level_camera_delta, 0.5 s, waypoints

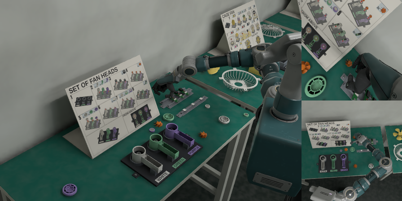R 130 974 1432, 0 100 -1, -90 0 44, 13, tips 17 28 106, 17 67 108, 6 43 74, -10 40 66, -22 39 59. Base. Camera 1035, 4 57 82, 100 -7 0

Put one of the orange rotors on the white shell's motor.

R442534530501500499501t500500500i500500500m501500500r500500500l500500500 B500500500
